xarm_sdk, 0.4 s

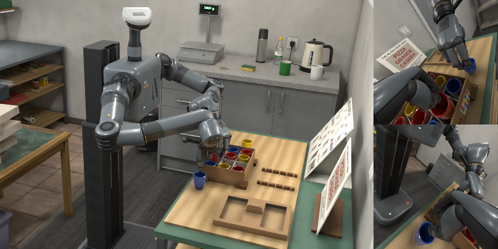R 447 -259 101, -7 2 -100, -24 97 4, 24, tips 16 26 123, 25 67 125, 6 67 124, -13 40 66. L 484 -127 103, 3 -11 -99, -80 59 -9, 0, tips 17 -41 123, 24 -53 124, 6 -51 124, -14 -42 56. Base. Camera 824 -1721 878, -27 89 -37, 95 31 5
right.set_servo_cartesian([447.1, -259.3, 100.7, 177.9, -3.8, -165.7])
right.set_gripper_position(214)
right.move_thumb(16.5, 26.4, 123.1)
right.move_index(25.4, 67.2, 124.5)
right.move_middle(5.6, 66.8, 124.2)
right.move_ring(-13.1, 40.2, 66.5)
left.set_servo_cartesian([483.7, -127.4, 103.4, -174.8, -3.9, -126.9])
left.set_gripper_position(0)
left.move_thumb(16.5, -40.6, 122.5)
left.move_index(24.1, -53.4, 124.1)
left.move_middle(5.6, -51.3, 124.0)
left.move_ring(-13.5, -42.4, 56.5)
base.move(0.0, 0.0, 0.0)

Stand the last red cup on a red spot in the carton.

right.set_servo_cartesian([447.2, -259.6, 100.6, 177.9, -3.8, -165.7])
right.set_gripper_position(218)
right.move_thumb(16.6, 26.5, 123.1)
right.move_index(25.5, 67.1, 124.5)
right.move_middle(5.6, 66.9, 124.1)
right.move_ring(-13.2, 40.2, 66.6)
left.set_servo_cartesian([483.8, -127.1, 76.7, -174.4, -3.9, -127.6])
left.move_thumb(20.4, -65.2, 110.7)
left.move_index(23.1, -40.3, 118.1)
left.move_middle(5.6, -39.3, 117.1)
left.move_ring(-13.3, -41.7, 56.7)
